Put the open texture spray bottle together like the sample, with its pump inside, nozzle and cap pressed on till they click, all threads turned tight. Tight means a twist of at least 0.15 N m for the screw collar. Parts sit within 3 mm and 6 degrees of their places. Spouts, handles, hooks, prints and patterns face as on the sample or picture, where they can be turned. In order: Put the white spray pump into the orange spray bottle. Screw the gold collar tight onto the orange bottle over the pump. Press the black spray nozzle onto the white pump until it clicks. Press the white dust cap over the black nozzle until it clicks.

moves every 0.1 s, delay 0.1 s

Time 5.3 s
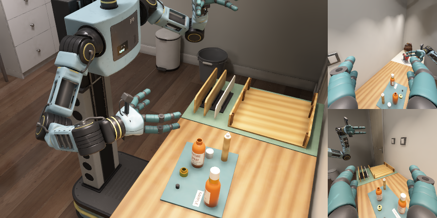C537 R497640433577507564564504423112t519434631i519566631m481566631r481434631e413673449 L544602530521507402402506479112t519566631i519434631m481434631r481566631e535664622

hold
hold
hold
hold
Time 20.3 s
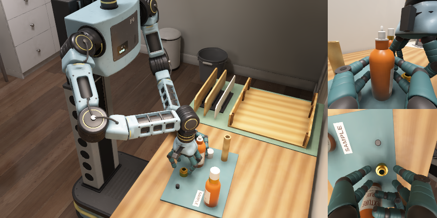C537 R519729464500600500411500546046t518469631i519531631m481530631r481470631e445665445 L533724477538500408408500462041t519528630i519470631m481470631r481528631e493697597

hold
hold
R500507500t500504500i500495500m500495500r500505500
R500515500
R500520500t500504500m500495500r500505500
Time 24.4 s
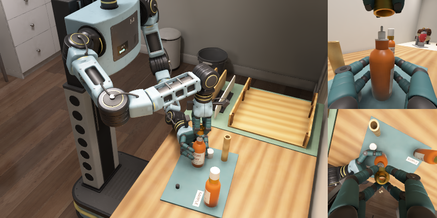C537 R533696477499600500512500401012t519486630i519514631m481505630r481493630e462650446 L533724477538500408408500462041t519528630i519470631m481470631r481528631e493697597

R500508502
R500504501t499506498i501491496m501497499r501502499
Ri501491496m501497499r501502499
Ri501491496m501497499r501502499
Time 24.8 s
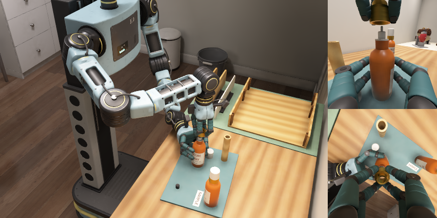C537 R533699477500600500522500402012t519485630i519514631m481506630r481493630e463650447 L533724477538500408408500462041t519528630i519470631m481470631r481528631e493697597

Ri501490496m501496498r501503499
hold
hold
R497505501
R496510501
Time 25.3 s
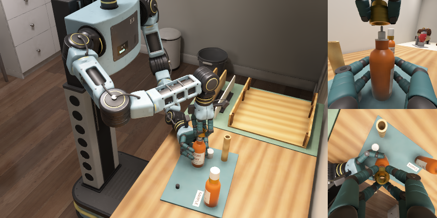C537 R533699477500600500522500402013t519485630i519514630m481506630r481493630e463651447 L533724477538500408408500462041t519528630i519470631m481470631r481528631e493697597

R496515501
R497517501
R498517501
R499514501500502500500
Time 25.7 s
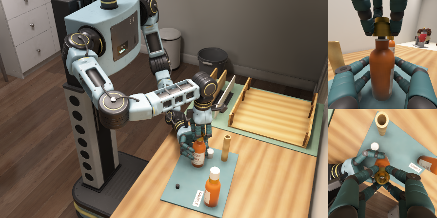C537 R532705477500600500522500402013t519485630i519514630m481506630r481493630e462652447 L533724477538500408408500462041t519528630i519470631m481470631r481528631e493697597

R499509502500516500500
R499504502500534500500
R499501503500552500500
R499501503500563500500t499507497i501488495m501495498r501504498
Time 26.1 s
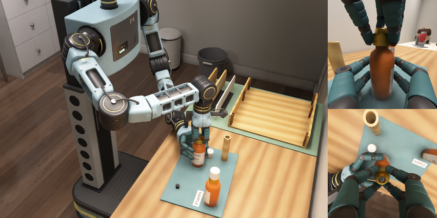C537 R532708477500600500497500400012t519485630i519514630m481506630r481493630e462654448 L532724477538500408408500462041t519528630i519470631m481470631r481528631e493697597

R499501504500569500500t499508497i501487495m501493498r501505498
R500501504500572500500t499509497i501486494m501493497r501506498
R500501504500572500500i501486494m501493497r501506498
R501501504500572500500i501486494m501493497r501505498
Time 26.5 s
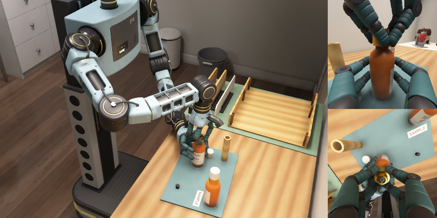C537 R532708478500600500423501436012t519486630i519514630m481506630r481493630e461657449 L532724477538500408408500462041t519528630i519470631m481470631r481528631e493697597

R501501504500572500500i501487495m501493497r501505498
R502501503500572500500i501486495m501493497r501505498e502513509
R502501503500572500500i501486495m501493497r501505498
R502501502500572500500i501486494m501493497r501505498
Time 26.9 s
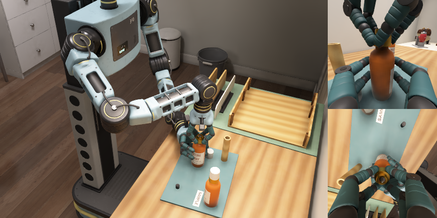C537 R533708479501600500402501518012t519486630i519514630m481506630r481493630e462660451 L533724477538500408408500462041t519528630i519470631m481470631r481528631e493697598

R502501502500572500500
R502501501500572500500i501486494m501494497r501505498
R502501501500572500500i501486494m501494497r501505498
R502501500500573500500i501487494m501494497r501505498
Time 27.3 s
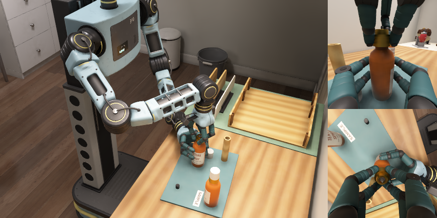C537 R534708479500600499451501587012t519485630i519513630m481506630r481493630e462664454 L533724478538500408408500462041t519528630i519470631m481470631r481528631e493697597

R501500500500573500500i501487494m501494497r501505498e502506506
R501500499500571499500i501487494m501494497r501505498
R500500499499564499500i501487494m501494497r501505498
R500500499500554499500i501487494m501494497r501505498
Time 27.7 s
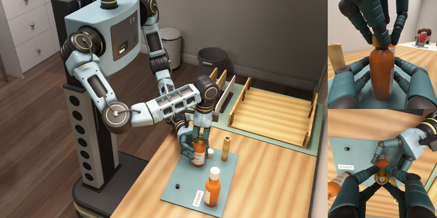C537 R534708478500600499536501593012t519485630i519513630m481505630r481493630e462667456 L533724477538500408408500462041t519528630i519470631m481470631r481528631e493697597

R500500500500535500500i501487494m501494497r501505498
Ri501487495m501494498r501505498
Ri501487495m501494498r501505498
Ri501487495m501494498r501505498
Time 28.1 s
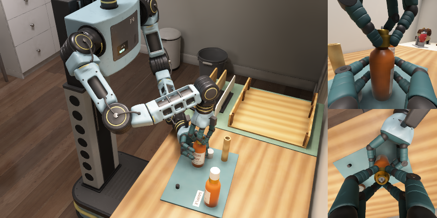C537 R534708477499600499569501572012t519485630i519513630m481506630r481493630e462669458 L533724477538500408408500462041t519528630i519470631m481470631r481528631e493697597

Ri501487494m501494497r501505498
Rt499507497i501490496m501496498r501504498
Rt500502499i500497499m500499499r500501499
R500500501500498499500t500499500i500501500m500501500r500499500
R500500501500496500500t500497500i500503500m500503500r500497500
R500500502500491500500t500496500i500505500m500505500r500495500
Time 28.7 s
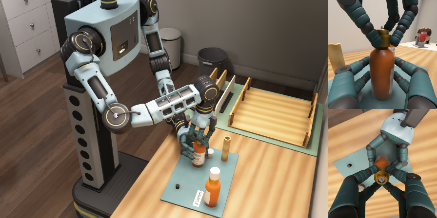C537 R534708477500600499568501573015t519484630i519514630m481506630r481492630e462669458 L533724477538500408408500462041t519528630i519470631m481470631r481528631e493697597

R500500502500479500500r500496500
R500500502500464500500t500498500m500504500r500497500
R499499502501449500500t499499500i500499500r500498500
R498498502501438500500t499499500
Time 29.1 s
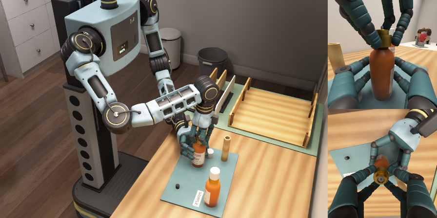C537 R534708478499600499543501590023t519480630i519519630m481511630r481487630e462668457 L533724477538500408408500462041t519528630i519470631m481470631r481528631e493697597

R498498502501432500500r500500501
R497498502501430500500r500501500
R498498501501429500500r500501500
R498498500500430500500t500502500
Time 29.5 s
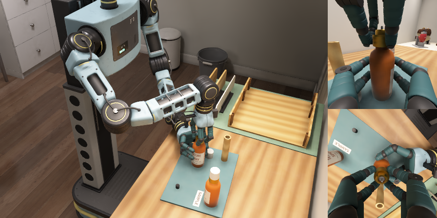C537 R534708478499600500463500593022t518479630i519517630m481511630r481487631e462664453 L533724477538500408408500462041t519528630i519470631m481470631r481528631e493697597

R498499500500430500500t501503500
R499498500500430500500
R499498500501429501500
R499498500501429500500t500501500
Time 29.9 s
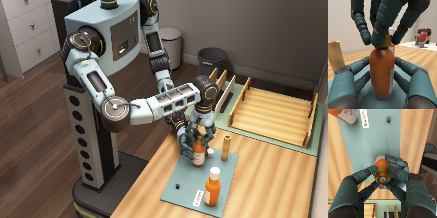C537 R533708478499600500405500532020t519482630i519518630m481511630r481487630e462660451 L533724477538500408408500462041t519528630i519470631m481470631r481528631e493697597

R500499500501429500500
R499499500500430500500
R500499500500430500500
R499499500501430500500i500498499m500500501
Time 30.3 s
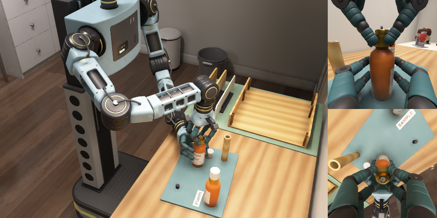C537 R533707478499600500415499448019t519482630i519518630m481511630r481487630e463656449 L533724477538500408408500462041t519528630i519470631m481470631r481528631e493697597

R500499500501429500500
R500499501501429500500e501496499
R500499501501429500500
R500500501501431500500 Lt500479494i501536485m501536485r501466486
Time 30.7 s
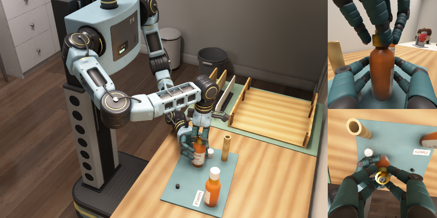C537 R533707478499600500485500401018t519482630i519517630m481511631r481487630e463653448 L533724477538500408408500462041t519528630i519470631m481470631r481528631e493697597

R500500501501437500500
R500499501501447500500
R500499501500466500500i500500501
hold
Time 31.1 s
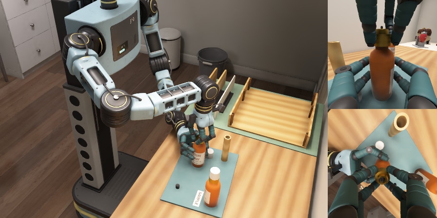C537 R533707477499600500555501417018t519482630i519516630m481511631r481487630e463651448 L533724477538500408408500462041t519528630i519470631m481470631r481528631e493697597

hold
R500500502
hold
Rt499503500i500496500m500501500r500499500
hold
R500499502500502499500t500504500
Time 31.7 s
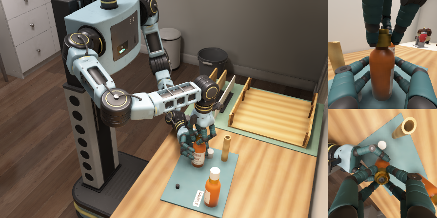C537 R533707477499600499562500421016t519483631i519515631m481511631r481486631e463651448 L533724477538500408408500462041t519528630i519470631m481470631r481528631e493697597

Rt500501500m500497499r500503499
R500499501500503500500t500505498i500491496m500489496r500511496
R500500501500504500500t500509496i500484493m500482492r500517493
R500500501500508500500t500511495i500483492m500482491r500518492
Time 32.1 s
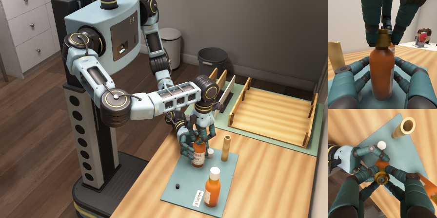C537 R533707477499600500560500420012t519485630i519513630m481510630r481488630e463651447 L533724477538500408408500462041t519528630i519470631m481471631r481528631e493697597

R500499502500519500500
R500499502500533500500
R500499502500548499500
R500499502499559499500
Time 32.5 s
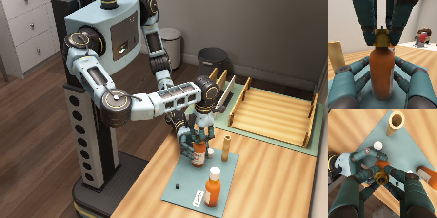C537 R533708477499600500537500407008t519487629i519511630m481508630r481489630e463651448 L533724477538500408408500462041t519528630i519470631m481470631r481528631e493697597

R500499501499565499500
R500499502499567500500
R500499502499568500500
R500499502499568500500
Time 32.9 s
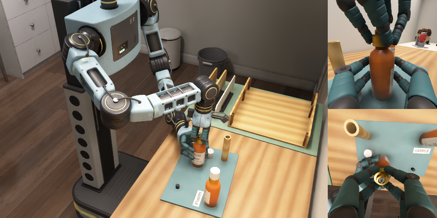C537 R533708477499600500461499408008t519487629i519511630m481508630r481489630e463653448 L533724477538500408408499462041t519528630i519470631m481471631r481528631e493697597

R500499501499568499500
R500500501499568499500
R500500501499568499500
R500500501499568500500
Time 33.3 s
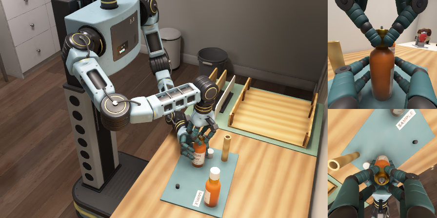C537 R533708478499600500406499466008t519487629i519511630m481508630r481489630e463656449 L533724477538500408408500462041t519528630i519470631m481471631r481528631e493697597

R500500501499568500500e501512507
R501499501499567500500
R500500501499567500500
R500500501499568500500
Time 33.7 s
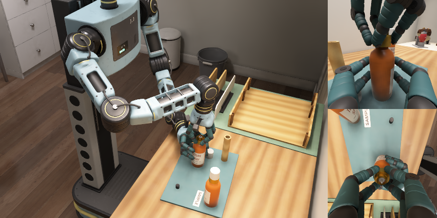C537 R533708478499600500411499546008t519487629i519511630m481508630r481489630e462660451 L533724477538500408408500462041t519528630i519470631m481471631r481528631e493697597

R500500501499568500500
R500500501499568500500
R500500501499567500500
R499500501499567500500
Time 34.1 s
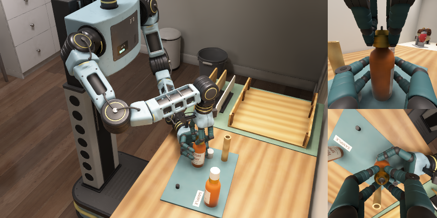C537 R533708478499600500474500596008t519487629i519511630m481508629r481489630e462663453 L533724477538500408408500462041t519528630i519470631m481471631r481528631e493697597

R499500501499567500500
R499500501499565500500e500514511
R500500501499558500500
R499499501499549500500
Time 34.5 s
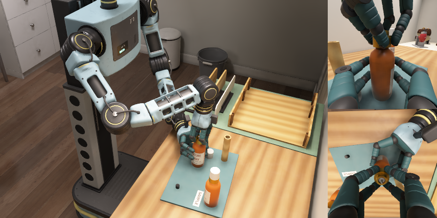C537 R533708478499600500552501585008t519487629i519511630m481508629r481489630e462667456 L533724477538500408408500462041t519528630i519471631m481471631r481528631e493697597

R499499501499531500500
R499500501500515500500
Rt499506497i500488494m500488494r500513494
Rt499504499i500491496m500491496r500510496
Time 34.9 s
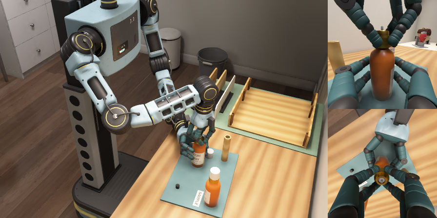C537 R533708478499600500579501562008t519487629i519511630m481508629r481489630e462670458 L533724477538500408408500462041t519528630i519471631m481471631r481528631e493697597

hold
Rr500510496
R500499501500499500500t499503499i500495498m500495498r500506497
R500499501500498500500t500498500i500502500m500504500r500498500
R499500501500495500500t500495501i500507501m500511501r500493501
R499500501500491500500t500495501i500508501m500511501r500492501
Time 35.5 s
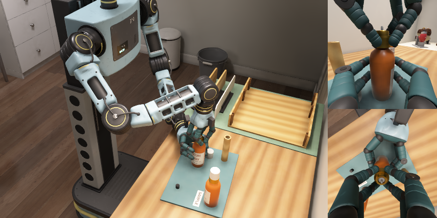C537 R533708478499600500578501562011t519485630i519512630m481509630r481488630e462670458 L533724477538500408408500462041t519528630i519471631m481471631r481528631e493697597

R499500501500480500500t499495501i500508501m500511501r500492501
R499499501500467500500t499498501i500504501m500505501r500496501
R499499501500452499500i500501500m500501500r500499500
R499499500501441499500m500499500
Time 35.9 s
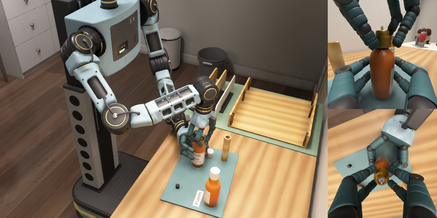C537 R533708478499600500563501578024t518480631i519520631m481520631r481480631e462669457 L533724477538500408408500462041t519528630i519471631m481471631r481528631e493697597

R499499500501435500500i500499500
R499499500501434500500
R499499500500433500500
R499498500500433500500
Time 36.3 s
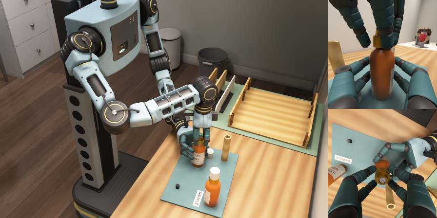C537 R533708478500600500492500600024t518480631i519520631m481520631r481480631e462665453 L533724477538500408408500462041t519528630i519471631m481471631r481528631e493697597

R499498500500433500500
R499499501501433500500
R500499500501433500500
R500499501501433500500
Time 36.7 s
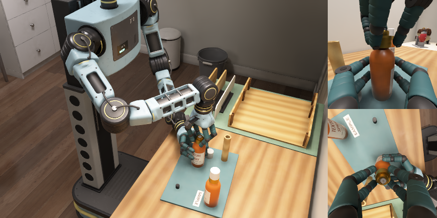C537 R533708477500600500421500561023t518480631i519519631m481520631r481480631e462660451 L533724477538500408408500462041t519528630i519471631m481471631r481528631e493697597

R500499501500433500500
R500499501500433500500
R499499501500433500500
R500499501501433500500 Li501535486m501535485r501466486
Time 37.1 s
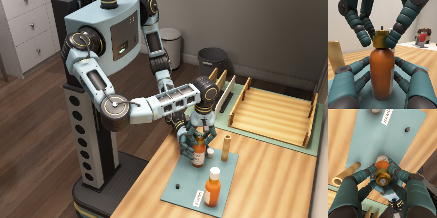C537 R533708477499600500401499483023t518480631i519519631m481520631r481480631e462657450 L533724477538500408408500462041t519528630i519471631m481471631r481528631e493697597

R499499501501433500500 Li501535486m501535485r501466486
R499499501501433500500 Li501535486m501535485r501466486
R499499501501433500500 Li501535486m501535485r501466486
R500499501501433500500 Li501535486m501535485r501466486
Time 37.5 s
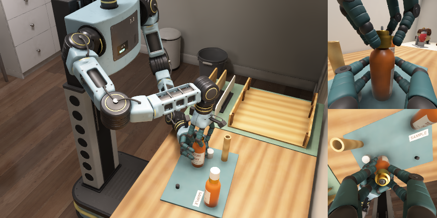C537 R533708477499600500446500416023t518480631i519519631m481520631r481480631e463654448 L533724477538500408408500462041t519528630i519471631m481471631r481528631e493697597

R500499501501433499500e501497499 Li501535486m501535485r501466486
R500499501501433499500 Li501535486m501535485r501466486
R499499501500433500500 Li501535486m501535485r501465486
R499499501500433500500 Li501535486m501535485r501465486
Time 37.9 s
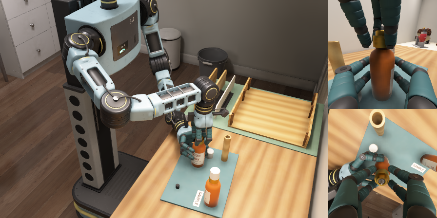C537 R533708477499600500525501403023t518480631i519519631m481520631r481480631e463652448 L533724477538500408408500462041t519528630i519471631m481471630r481528631e493697597

R499499501500433500500 Li501535486m501535485r501466486
R499500501501434500500 Li501535486m501535485r501465486
R499500501501441500500 Li501535486m501535485r501465486
R499500500501451500500 Li501535486m501535485r501465486
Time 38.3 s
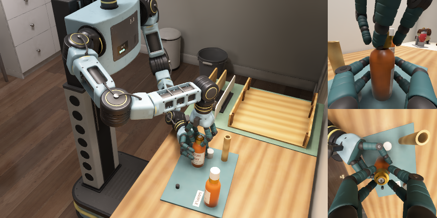C537 R533708477499600500588500453023t518480631i519519631m481520631r481480631e463650447 L533724477538500408408500462041t519528630i519471631m481471630r481528631e493697597

R500499500500468500500 Li501535486m501535485r501465486
Li501535486m501535485r501465486
Li501535486m501535485r501465486
Li501535486m501535485r501465486
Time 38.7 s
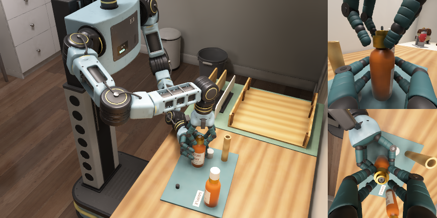C537 R533708477499600500600501497023t518480631i519519631m481520631r481480631e463649447 L533724477538500408408500462041t519528630i519471631m481471630r481528631e493697597

Li501535486m501535485r501465486
Rt500506499i500495500m500495500r500505500 Li501535486m501535485r501465486
R499499501500501500500 Li501535486m501535485r501465486
Rt500506500 Li501535486m501535485r501465486
R499499501500502500500t500499500i500496500m500495500r500505500 Li501535486m501535485r501465486
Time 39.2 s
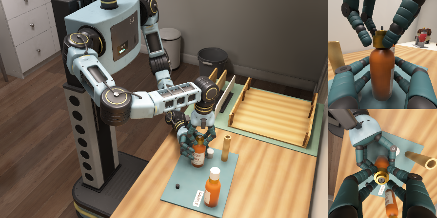C537 R533708477499600500600501497017t518483631i519517631m481517631r481483631e464649447 L533724477538500408408500462041t519528630i519471631m481471630r481528631e493697597

R500499501500503500500t500503499i500496499m500496499r500504499 Li501535486m501535485r501465486
R500499501500504500500t500506497i500491496m500492496r500508496 Li501535486m501535485r501465486
R500499501500508500500m500493497r500507497 Li501535486m501535485r501465486
R500499501500519500500t500508497i500491496m500493496r500508496 Li501535486m501535485r501465486
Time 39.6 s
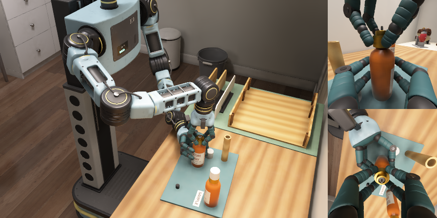C537 R533708477499600500600501494013t518484631i519514631m481512630r481487631e463649447 L533724477538500408408500462041t519528630i519471631m481471630r481528631e493697597

R500499501500533500500t500508497i500490496m500492497r500509496 Li501535486m501535485r501465486
R499499501499548500500 Li501535486m501535485r501465486
R499499501499558500500i500489495m500491496r500510496 Li501535486m501535485r501465486
R499499501499564500500t500509497i500488495m500490496r500512495 Li501535486m501535485r501465486
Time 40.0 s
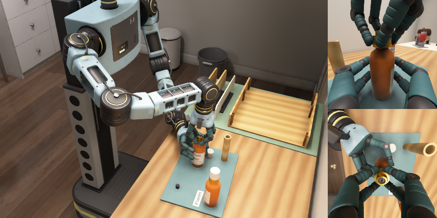C537 R533708477499600500591501459010t518486630i519512630m481510629r481488629e463650447 L533724477538500408408500462041t519528630i519471631m481471630r481528631e493697597

R500499501499566500500t500510496i500486494m500488494r500514494 Li501535486m501535485r501465486
R500499501499567500500i500485493m500487494r500514493 Li501535486m501535485r501465486
R500499501499567500500 Li501535486m501535485r501465486
R500499501499567500500 Li501535486m501535485r501465486
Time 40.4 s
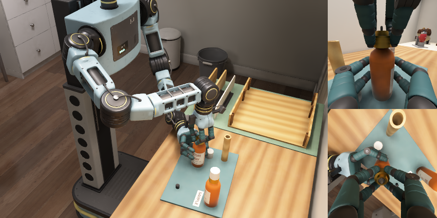C537 R533708477499600500535501406008t519487630i519511629m481510629r481489629e463652448 L533724477538500408408500462041t519528630i519470631m481471630r481528631e493697597

R500499501499567500500 Lt499478494i501535486m501535485r501465486
R500499501499567500500 Li501535486m501535485r502465486
R500499502499567500500e499510504 Li501535486m501535485r502465486
R500499502499567500500 Li501535485m501535485r502465485
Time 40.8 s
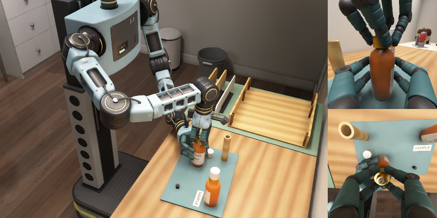C537 R533708477499600501454500411007t519488629i519511629m481510629r481489629e463654448 L533724477538500408408500462041t518528631i519470631m481471630r481528631e493697597

R500499501499567500500 Li501535485m501535485r501465485
R500499501498567500500 Li501535486m501535485r501465486
R500499501499567500500 Li501535486m501535485r501465486
R500499501499567500500 Li501535485m501535485r501465485
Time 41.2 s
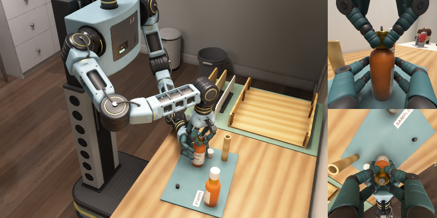C537 R533709477499600501404499473007t519488629i519511629m481510629r481489629e462657449 L533724477538500408408500462041t518528631i519470631m481471630r481528631e493697597

R500499501499567500500 Li501535485m501535485r501465485
R500499501499567500500 Li501535485m501535485r501465485
R500499501499566500500 Li501535485m501535485r501465485
R500499501499564500500 Li501535485m501535485r501465485
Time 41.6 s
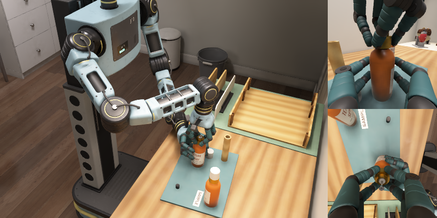C537 R533709477499600500415499553007t519488629i519511629m481510629r481489629e462660451 L533724477538500408408500462041t518528631i519471631m481471630r481528631e493697597

R500499501499560500500e501511508 Li501535485m501535485r501465485
R500499501499551500500 Li501535485m501535485r501465485
R500499501500542500500 Li501535485m501535485r501465485
R499498501500537500500 Lt500478493i501535485m501535485r501465485
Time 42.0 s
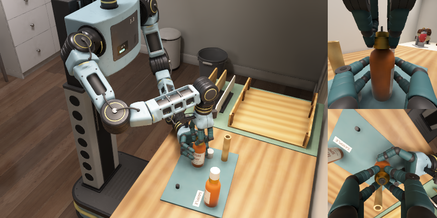C537 R533709477499600500473500596007t519488629i519511629m481510629r481489629e462664453 L533724477538500408408500462041t518528631i519471630m481471630r481528631e493697597

R499499501500535500500 Li501535485m501535485r501465485
R500498501499533500500 Li501535486m501535485r501465486
R500499501499530500500t499504499i501491496m501493497r501508497
R500499501499520500500
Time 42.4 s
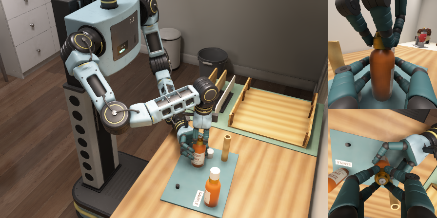C537 R533709477499600500517500599007t519488629i519511629m481510629r481489629e462666454 L533724477538500408408500462041t518528631i519471630m481471630r481528631e493697597

Rm501493497r501508497
Rt499506498i501490496m501492497r501509496
Rt499507497i501488495m501490496r501511495
Rt500509496i501486493m501488494r501513494
